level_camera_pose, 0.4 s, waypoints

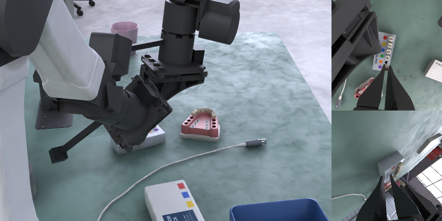R -65 472 773, 39 59 71, -54 -48 69, 15. L -49 440 814, -15 99 -5, -41 -2 91, 8. Camera 1359, -1 48 88, 100 3 0
R484618443539559571446452569015 L488610453485599495459498591008

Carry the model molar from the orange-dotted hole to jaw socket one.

R483618442538560570447453570026 L484597458495600494488505599000
